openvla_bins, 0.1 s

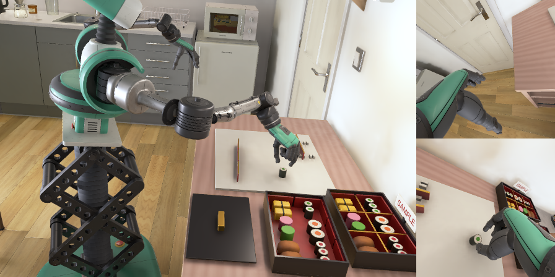R 260 77 1328, -7 90 43, 90 24 -37, 17, tips 15 25 125, 15 69 126, 7 44 74, -9 40 66, -21 39 59. L -103 -331 1794, -7 90 43, -87 16 -46, 96, tips 15 12 123, 21 -106 124, 4 -106 125, -13 -107 122, -28 -104 102. Base. Camera 689, 7 -90 -43

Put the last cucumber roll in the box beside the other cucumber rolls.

127 135 131 128 128 128 48 128 127 128 128 129 128 128 128 128 128 128 128 128 128 128 128 128 128 128 128 128 255 128 128 128 128 128 128 128 128 128 128 128 128 128 128 128 128 128 128
